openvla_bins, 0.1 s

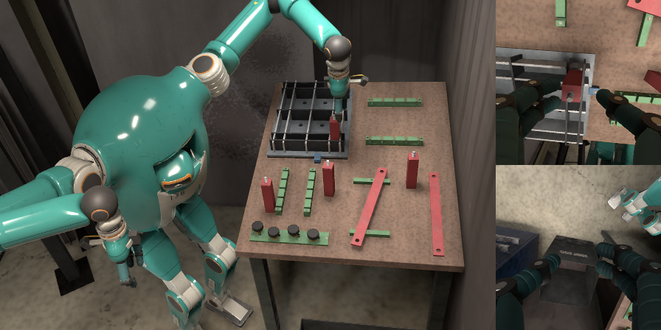R -261 243 1261, 14 71 69, -6 -69 72, 39, tips 0 -29 146, 12 27 147, -12 27 147. L 280 -163 1678, 15 66 74, -17 75 -64, 39, tips 0 29 145, 12 -27 146, -12 -28 146. Base. Camera 1267, -14 -71 -69

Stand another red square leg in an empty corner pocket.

128 128 128 128 128 128 80 128 128 128 128 128 128 128 128 128 141 131 115 128 127 127 79 128 128 128 128 128 128 128 128 128 128 128 128
